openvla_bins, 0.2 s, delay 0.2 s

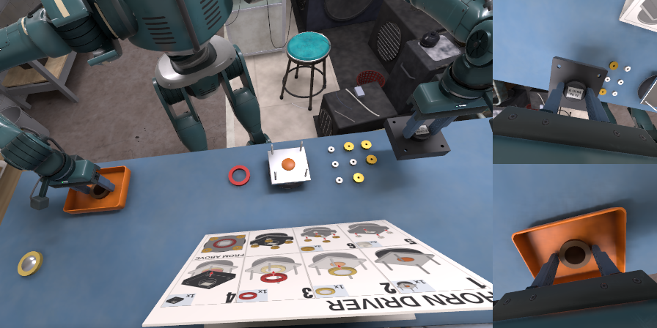R -413 68 665, 13 44 89, -99 11 9, 64. L 364 -71 497, 13 44 89, -99 12 9, 41. Base. Camera 587, -13 -44 -89

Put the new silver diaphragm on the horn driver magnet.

127 123 118 128 128 128 148 128 128 128 128 128 128 58 128 128 128
